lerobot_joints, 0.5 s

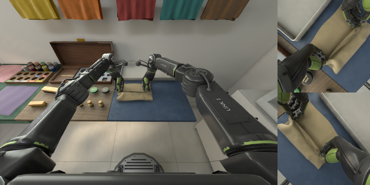R joints 86 3 -104 31 -67 82 -168, 555 -50 831, -70 0 -71, 68 31 -67, 0, tips 16 43 123, 21 56 125, 4 54 125, -12 50 122, -28 52 109. L joints 74 12 -62 36 73 -96 7, 559 140 829, -71 1 -71, -67 30 67, 0, tips 15 -50 120, 22 -56 125, 5 -53 124, -13 -52 121, -28 -53 109. Torso joints 363. Base. Head 0 49. Camera 103 1 1328, 66 0 -75, 0 -100 0
{"right_j1.pos": 85.6, "right_j2.pos": 2.8, "right_j3.pos": -103.7, "right_j4.pos": 31.4, "right_j5.pos": -66.8, "right_j6.pos": 81.8, "right_j7.pos": -168.0, "right_grip.pos": 0, "right_thumb_x.pos": 15.8, "right_thumb_y.pos": 42.8, "right_thumb_z.pos": 122.5, "right_index_x.pos": 21.2, "right_index_y.pos": 55.7, "right_index_z.pos": 125.3, "right_middle_x.pos": 4.4, "right_middle_y.pos": 53.8, "right_middle_z.pos": 124.8, "right_ring_x.pos": -12.4, "right_ring_y.pos": 49.8, "right_ring_z.pos": 121.6, "right_little_x.pos": -28.0, "right_little_y.pos": 51.8, "right_little_z.pos": 108.7, "left_j1.pos": 73.7, "left_j2.pos": 11.9, "left_j3.pos": -61.7, "left_j4.pos": 36.2, "left_j5.pos": 73.3, "left_j6.pos": -95.9, "left_j7.pos": 6.9, "left_grip.pos": 0, "left_thumb_x.pos": 14.9, "left_thumb_y.pos": -49.7, "left_thumb_z.pos": 120.0, "left_index_x.pos": 21.7, "left_index_y.pos": -55.5, "left_index_z.pos": 124.8, "left_middle_x.pos": 4.6, "left_middle_y.pos": -53.5, "left_middle_z.pos": 124.0, "left_ring_x.pos": -12.6, "left_ring_y.pos": -52.0, "left_ring_z.pos": 121.4, "left_little_x.pos": -27.9, "left_little_y.pos": -53.5, "left_little_z.pos": 109.2, "t1.pos": 362.6, "forward.pos": 0.0, "left.pos": 0.0, "turn_left.pos": 0.0, "pan.pos": 0.1, "tilt.pos": 48.7}

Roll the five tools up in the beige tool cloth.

{"right_j1.pos": 85.6, "right_j2.pos": 2.8, "right_j3.pos": -103.7, "right_j4.pos": 31.4, "right_j5.pos": -66.8, "right_j6.pos": 81.8, "right_j7.pos": -168.0, "right_grip.pos": 0, "right_thumb_x.pos": 16.7, "right_thumb_y.pos": 54.1, "right_thumb_z.pos": 118.0, "right_index_x.pos": 20.2, "right_index_y.pos": 47.3, "right_index_z.pos": 122.1, "right_middle_x.pos": 4.2, "right_middle_y.pos": 51.7, "right_middle_z.pos": 123.5, "right_ring_x.pos": -12.4, "right_ring_y.pos": 49.8, "right_ring_z.pos": 121.7, "right_little_x.pos": -27.9, "right_little_y.pos": 52.2, "right_little_z.pos": 108.7, "left_j1.pos": 73.7, "left_j2.pos": 11.9, "left_j3.pos": -61.7, "left_j4.pos": 36.2, "left_j5.pos": 73.3, "left_j6.pos": -95.9, "left_j7.pos": 6.9, "left_grip.pos": 0, "left_thumb_x.pos": 17.1, "left_thumb_y.pos": -57.9, "left_thumb_z.pos": 116.2, "left_index_x.pos": 20.2, "left_index_y.pos": -46.1, "left_index_z.pos": 120.6, "left_middle_x.pos": 4.0, "left_middle_y.pos": -52.1, "left_middle_z.pos": 123.0, "left_ring_x.pos": -12.6, "left_ring_y.pos": -52.2, "left_ring_z.pos": 121.6, "left_little_x.pos": -27.8, "left_little_y.pos": -53.4, "left_little_z.pos": 109.3, "t1.pos": 362.6, "forward.pos": -0.1, "left.pos": 0.0, "turn_left.pos": 0.0, "pan.pos": 0.1, "tilt.pos": 48.7}
